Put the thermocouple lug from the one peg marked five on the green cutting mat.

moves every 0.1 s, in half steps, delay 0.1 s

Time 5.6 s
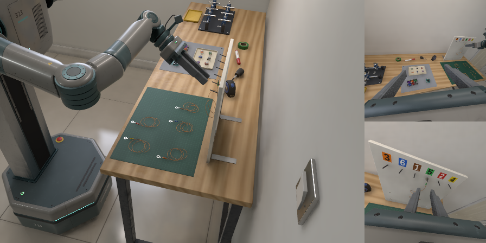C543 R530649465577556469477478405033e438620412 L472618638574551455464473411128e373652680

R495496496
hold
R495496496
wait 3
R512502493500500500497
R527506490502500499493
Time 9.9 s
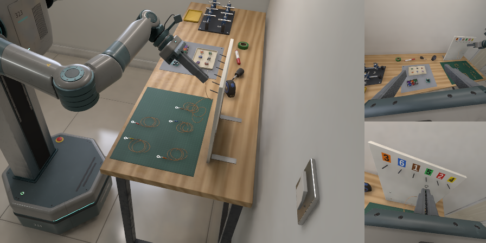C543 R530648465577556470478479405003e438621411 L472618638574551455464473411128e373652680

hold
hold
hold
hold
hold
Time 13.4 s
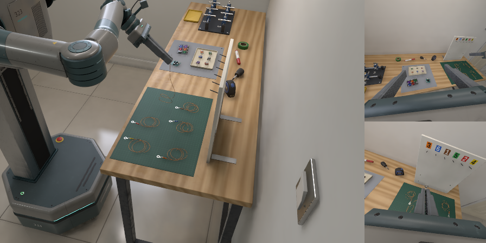C543 R495653501574567488494489401003e443607423 L472618638574551455464473411128e373652680

R409566588513486511500
R419582577511486512500
R434600563510488510500
R450608547509488509500
R467614531508490507500
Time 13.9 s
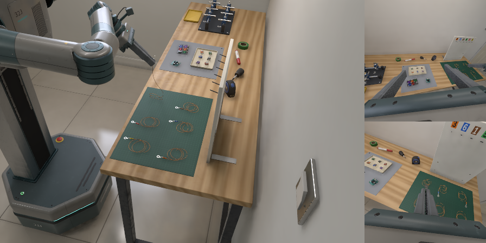C543 R479671517569573501504497400003e447618432 L472618638574551455464473411128e373652680

R478612519507492505500e495578498
R487610509
R493604504
R503598501500498504500
R514588501499500507500
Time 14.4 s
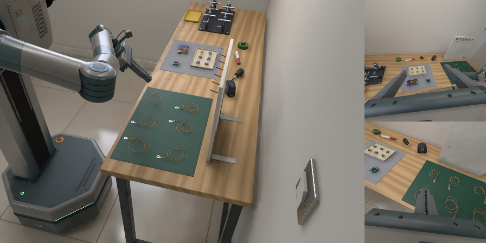C543 R477694519567574505508500400003e445634433 L472618638574551455464473411128e373652680

R530574500498500510500e494534501
R539562502499500512500e496520502
R545550503500498513500e498510501
R545544503500500513500e499510503
R542536502501500511500e500508509
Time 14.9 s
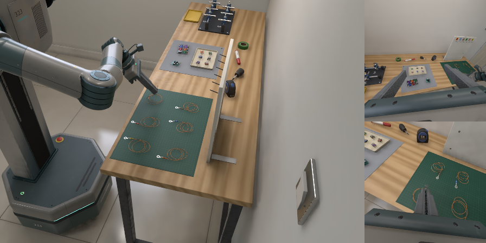C543 R485708520560580505508500400003e444639433 L472618638574551455464473411128e373652680

R538532503500500509500
R532528501499500507500
R528528501
R521526500500500504500
R516524500
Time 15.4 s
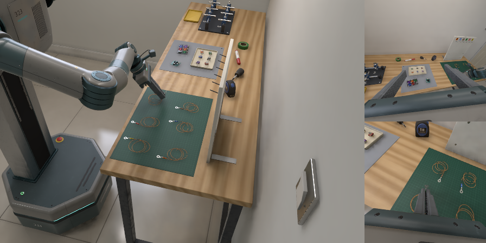C543 R492715521555583504508500400003e444641435 L472618638574551455464473411128e373652680

hold
hold
hold
R499500498
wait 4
R499498498500500500523
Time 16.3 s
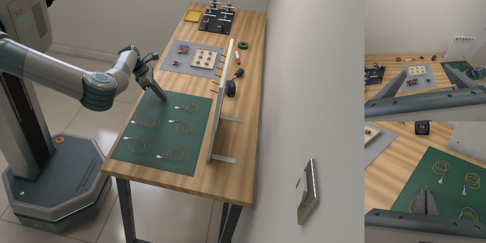C543 R493717521555584504508500400003e444642435 L472618638574551455464473411128e373652680

hold
R498498501
hold
R497492499
R496476500501500497500
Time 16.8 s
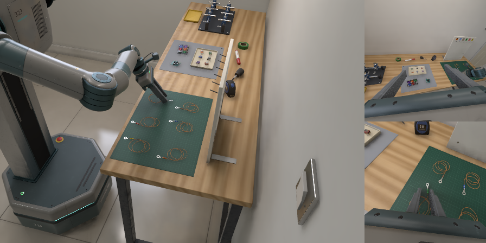C543 R493717521555584504508500400026e444642436 L472618638574551455464473411128e373652680

R495454498502500495520
R493432499502500490500
R492418498501500486540e507460492
R490406498501498481527e508452494
R489398497500498479533e508448494
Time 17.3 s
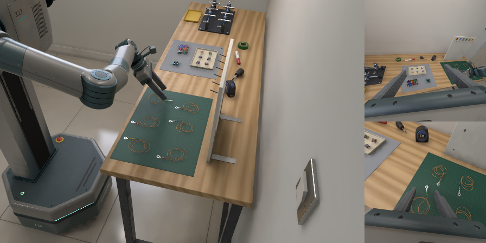C543 R492706521559580505508500400073e445636434 L472618638574551455464473411128e373652680

R487392498500500479500e508444494
R487396498501500481527
R489412497501500486500
R490438498
R495464498500500496500
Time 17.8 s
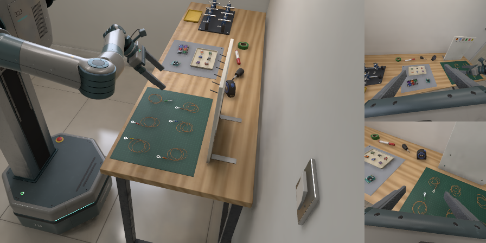C543 R490685520569572506509500400128e446626432 L472618638574551455464473411128e373652680

hold
R497494499
hold
hold
hold
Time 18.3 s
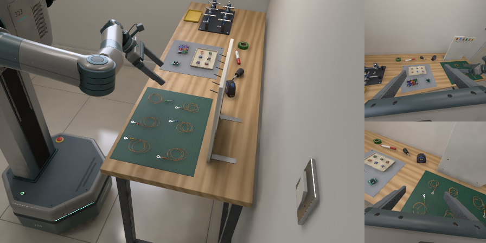C543 R490682521570571506509500400128e446625432 L472618638574551455464473411128e373652680

hold
hold
hold
hold
hold
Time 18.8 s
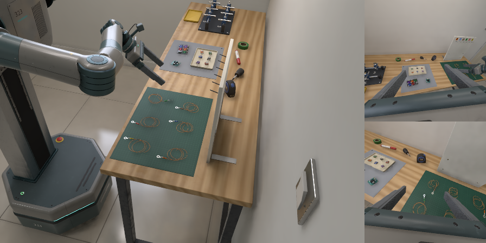C543 R490682521570571506509500400128e446625432 L472618638574551455464473411128e373652680

hold
hold
hold
hold
hold
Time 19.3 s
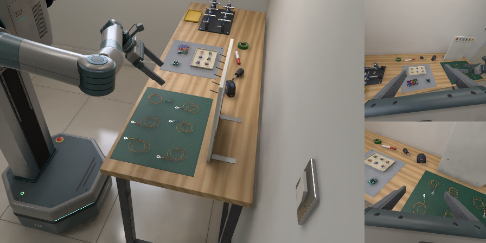C543 R490682521570571506509500400128e446625432 L472618638574551455464473411128e373652680

hold
hold
hold
hold
hold
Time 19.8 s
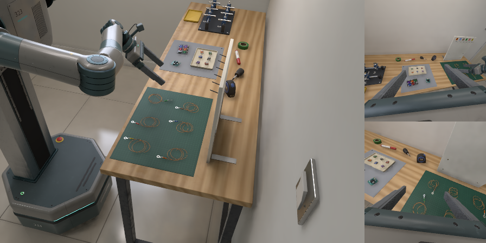C543 R490682521570571506509500400128e446625432 L472618638574551455464473411128e373652680

hold
hold
hold
hold
hold
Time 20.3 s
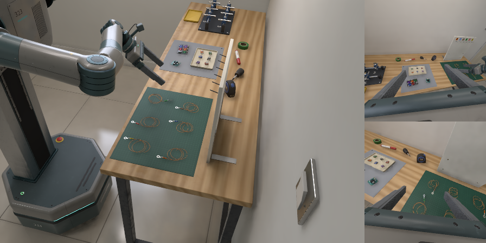C543 R490682521570571506509500400128e446625432 L472618638574551455464473411128e373652680

hold
hold
hold
hold
hold
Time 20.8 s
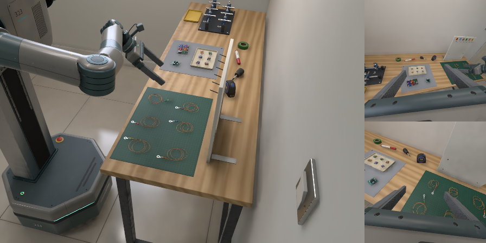C543 R490682521570571506509500400128e446625432 L472618638574551455464473411128e373652680

done
